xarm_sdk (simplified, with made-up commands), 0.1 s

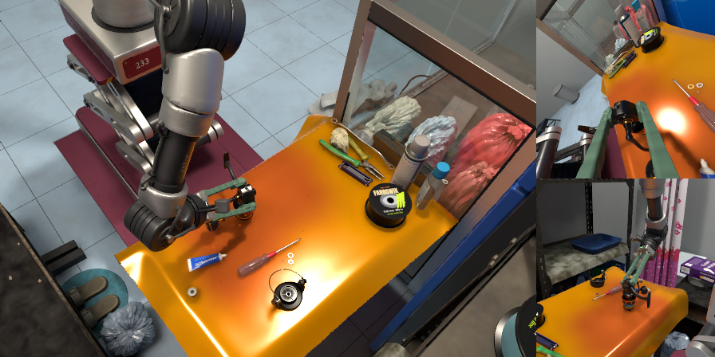R 488 -26 113, -9 82 -56, 87 -21 -45, 41. Camera 898 -342 909, -42 40 -82, 64 77 4
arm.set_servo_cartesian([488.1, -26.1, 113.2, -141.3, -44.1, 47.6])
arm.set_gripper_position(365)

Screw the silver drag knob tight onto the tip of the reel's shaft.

arm.set_servo_cartesian([486.7, -27.3, 112.4, -141.3, -44.1, 38.1])
arm.set_gripper_position(281)
